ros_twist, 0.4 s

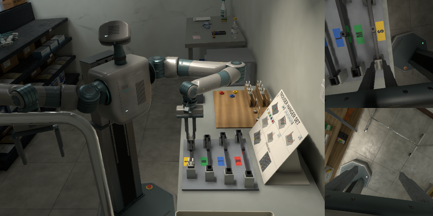R 220 -567 283, 0 0 -100, -54 -84 0, 128. L 405 100 94, 0 0 -100, -79 -61 0, 22. Base. Camera 1255 -946 974, -62 63 -47, 74 67 -8

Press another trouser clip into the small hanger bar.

right_twist: {linear: {x: -0.001, y: -0.001, z: 0.000}, angular: {x: 0.00, y: 0.00, z: 0.00}}
right_gripper: {position: 0.128}
left_twist: {linear: {x: -0.001, y: 0.000, z: -0.022}, angular: {x: 0.00, y: 0.00, z: 0.00}}
left_gripper: {position: 0.000}
cmd_vel: {linear: {x: 0.000, y: 0.000}, angular: {z: 0.000}}
